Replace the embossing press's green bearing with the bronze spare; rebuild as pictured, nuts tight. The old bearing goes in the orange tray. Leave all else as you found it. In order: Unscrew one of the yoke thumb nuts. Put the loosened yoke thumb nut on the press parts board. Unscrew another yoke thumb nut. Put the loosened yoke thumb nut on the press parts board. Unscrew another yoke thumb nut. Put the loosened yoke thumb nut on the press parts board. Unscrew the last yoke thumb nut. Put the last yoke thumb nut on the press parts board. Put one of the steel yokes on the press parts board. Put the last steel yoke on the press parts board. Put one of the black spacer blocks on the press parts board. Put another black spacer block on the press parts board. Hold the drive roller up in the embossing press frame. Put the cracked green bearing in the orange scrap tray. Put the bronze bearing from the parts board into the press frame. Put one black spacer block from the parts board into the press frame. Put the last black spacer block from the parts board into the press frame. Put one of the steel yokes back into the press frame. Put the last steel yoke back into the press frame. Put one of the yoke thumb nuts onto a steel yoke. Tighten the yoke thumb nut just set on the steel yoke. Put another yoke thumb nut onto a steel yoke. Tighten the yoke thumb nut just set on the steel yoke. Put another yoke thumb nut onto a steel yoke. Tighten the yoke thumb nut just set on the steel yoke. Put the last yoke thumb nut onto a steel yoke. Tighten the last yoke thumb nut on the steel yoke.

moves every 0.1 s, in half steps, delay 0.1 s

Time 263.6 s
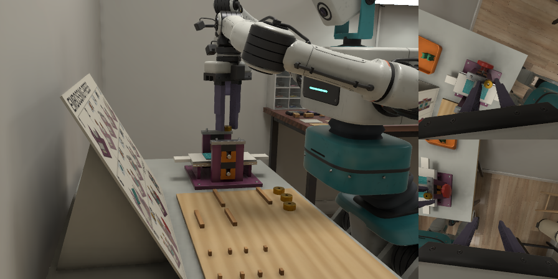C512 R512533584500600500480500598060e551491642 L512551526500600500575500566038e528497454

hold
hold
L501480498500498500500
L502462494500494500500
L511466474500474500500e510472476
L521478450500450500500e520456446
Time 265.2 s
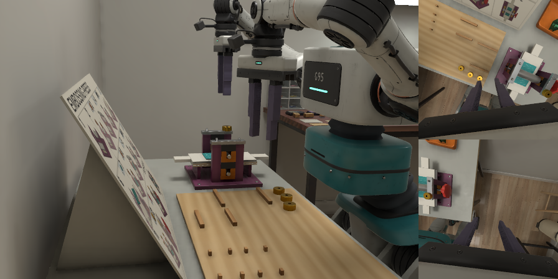C512 R512533584500600500480500598060e551492642 L532547478500600500426500568038e552485408

L532554424498410499500
L529558425499410497500
L528556429498412499500
L526550435500420500500
L520536452500440500500
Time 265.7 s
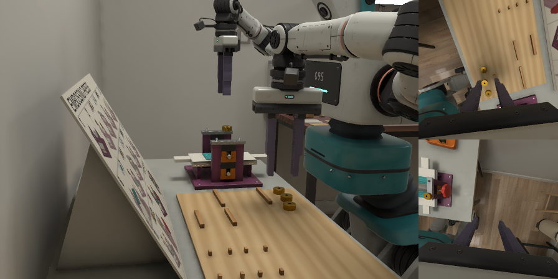C512 R512533584500600500480500598060e551491642 L540562458500600500401500488038e570494391

L515524469498460499500
L507512485498480499500
L502504494
hold
hold
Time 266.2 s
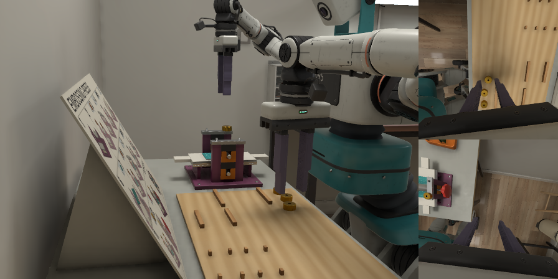C512 R512533584500600500480500598060e551491642 L542567452500600500407500463038e579499386

L500514500
L498528499e497502501
L498532499
L499526502
L502524501
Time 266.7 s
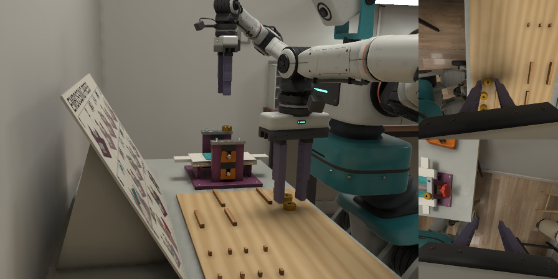C512 R512533584500600500480500598060e551491642 L542573452500600500407500463038e578500386

L500520500
hold
L500502500
L500500500500500500462
hold
hold
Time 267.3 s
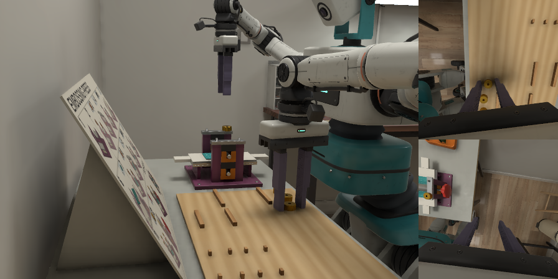C512 R512533584500600500480500598060e551491642 L542576452500600500407500463038e577502385

hold
hold
hold
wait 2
L500480500
L499460502
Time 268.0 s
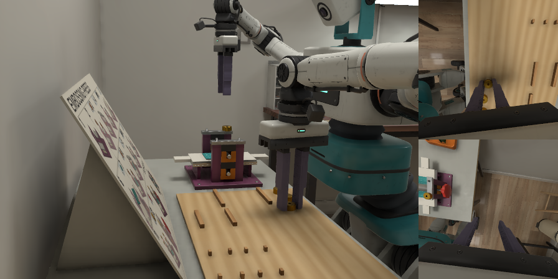C512 R512533584500600500480500598060e551491642 L542575452500600500407500463023e577502385

L496450505500494500500
L492450512500484500500
L478450533500460500500
L467448554500438500500e445442543
L461448567500424500500e438434557
